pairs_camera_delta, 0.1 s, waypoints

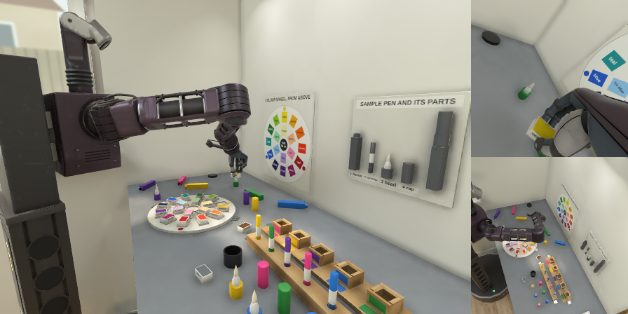R 3 67 988, 2 98 19, 51 -18 84, 19, tips 13 22 104, 20 54 106, 6 54 105, -8 35 48, -18 34 44. Base. Camera 349, -1 -98 -19

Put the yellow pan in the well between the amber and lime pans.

position x=-21 y=+10 z=-48 rotation rx=-0.1 ry=-18.6 rz=-3.4 grip=-14 thumb thumb_x=+2 thumb_y=+16 thumb_z=-4 index index_x=-1 index_y=-8 index_z=-2 middle middle_x=+0 middle_y=-8 middle_z=-3 ring ring_x=+0 ring_y=+0 ring_z=+0 little little_x=+0 little_y=+0 little_z=+0 | base forward=+0 left=-1 turn_left=+0.0
